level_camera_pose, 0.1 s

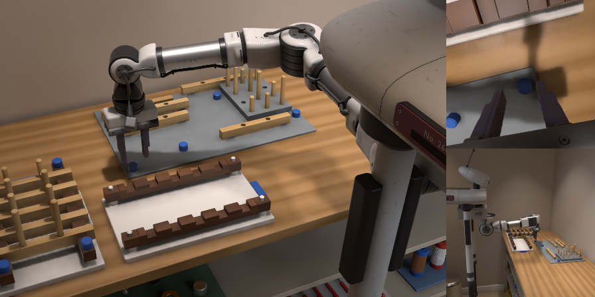R -201 797 1136, 0 100 0, -93 0 -38, 40. Base. Camera 855, 0 57 82, 100 0 0
R450699534500600500407500462040 B500500500

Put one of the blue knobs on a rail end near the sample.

R448702535499600501407500462040
